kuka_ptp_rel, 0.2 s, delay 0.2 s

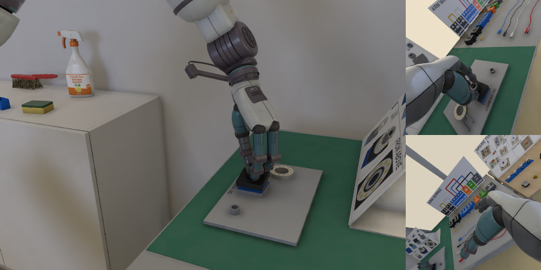R joints 82 29 -16 121 70 -86 94, 700 -41 282, -9 93 -36, 93 -5 -36, 119, tips 21 -14 152, 30 130 154, 6 130 155. L joints 27 143 -52 117 54 26 56, 478 636 66, 0 1 -100, -97 23 0, 8, tips 22 -44 152, 35 -80 155, 8 -64 150. Torso joints 291. Camera 942 123 406, -72 59 -37, 64 76 -4

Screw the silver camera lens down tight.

R: PTP_REL {A1 -0.03, A2 0.08, A3 0.13, A4 0.16, A5 0.10, A6 -0.03, A7 0.06}
L: PTP_REL {A1 -3.87, A2 -1.31, A3 3.76, A4 -6.22, A5 -12.15, A6 12.05, A7 -6.47}
L: GRIP(0.5)
L: SET_thumb({thumb_x -1.0, thumb_y -0.1, thumb_z 0.0})
L: SET_index({index_x -0.4, index_y 2.9, index_z -0.8})
L: SET_middle({middle_x 0.9, middle_y -1.3, middle_z 1.0})
